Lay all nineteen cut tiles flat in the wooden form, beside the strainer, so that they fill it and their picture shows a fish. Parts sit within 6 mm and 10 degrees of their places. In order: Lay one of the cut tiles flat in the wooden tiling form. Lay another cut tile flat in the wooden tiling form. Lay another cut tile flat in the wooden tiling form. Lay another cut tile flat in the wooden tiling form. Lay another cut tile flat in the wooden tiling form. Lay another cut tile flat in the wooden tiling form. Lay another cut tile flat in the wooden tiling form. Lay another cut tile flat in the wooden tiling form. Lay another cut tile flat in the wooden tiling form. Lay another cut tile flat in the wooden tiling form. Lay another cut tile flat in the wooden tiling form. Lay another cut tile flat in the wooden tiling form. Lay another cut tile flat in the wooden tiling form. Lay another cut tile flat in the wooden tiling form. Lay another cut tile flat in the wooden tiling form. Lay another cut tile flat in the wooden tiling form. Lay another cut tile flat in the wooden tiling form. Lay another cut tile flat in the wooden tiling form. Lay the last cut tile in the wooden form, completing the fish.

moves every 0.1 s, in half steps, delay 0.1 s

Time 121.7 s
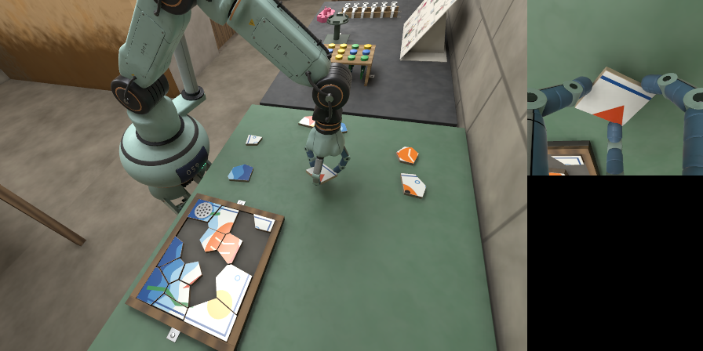C549 R519639359494600495551499414060t500465646i534520646m466519646e458525389

R411498406494550501500
R411500406492550502500
R413500408492550502500
R411500406492550502500
R411504406492550500500i488497497m513494497
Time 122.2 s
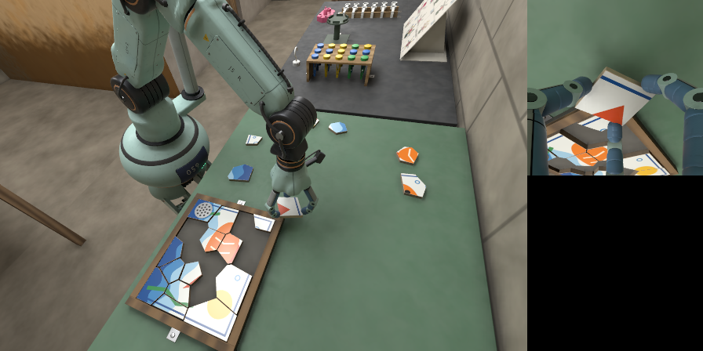C549 R494639333491599494504494400060t500465646i534520646m466519646e448521379

R412506410492550500500
R420508419492544502500
R434508430492536502500
R458506456494524499500
R479504478496512501500
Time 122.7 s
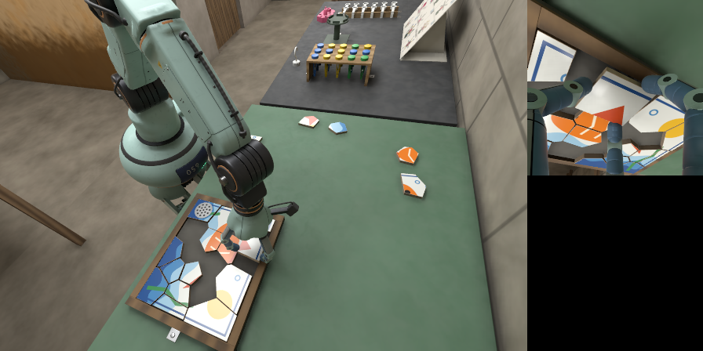C549 R472641310488599492462488408060t500465646i533520646m465520646e440523369

R492502491498504500500
hold
Ri489496497m513495497
hold
R502500502t500506499
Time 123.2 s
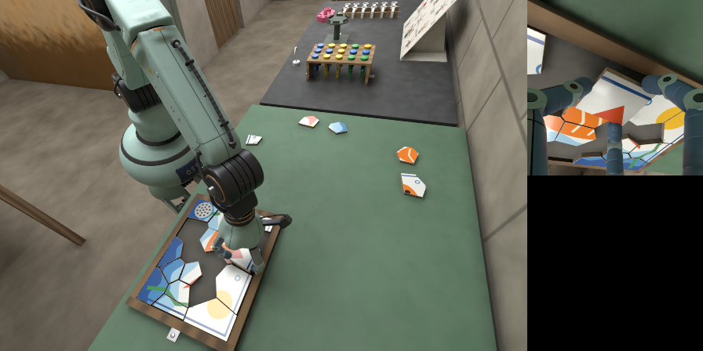C549 R469642307488599491457487411060t500465646i533520646m465520646e439523368

R505504503500496500500t500505499i490496498m512496498
R505510503500494500500m511496498
R505514503i491497498
R502514502t500504499m510496498
R500510500
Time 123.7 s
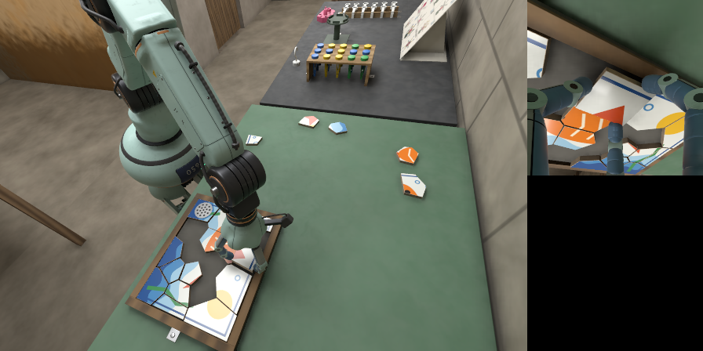C549 R470644308488599491459487410060t500465646i534520646m466520646e440524367

R500506500
hold
R500500500
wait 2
R500500500t500502499i496499499m505498499
R500502500t500499500i499500500m501500500
Rt500498500i502501500m498501500
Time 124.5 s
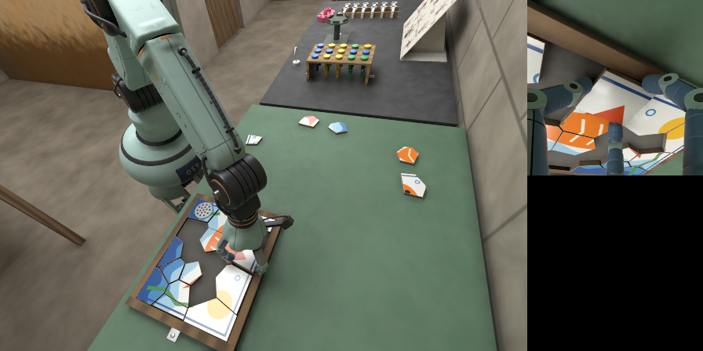C549 R470645308488599491459487410061t500465646i534520646m465521646e441525367

R500500500t500496500i504502500m497502500
R500492500t500496500m497502500
R502484500i503502500
R506478501500498500500t500496500i501500500m499500500
R517476505500496498500t500506500i495497500m505497500
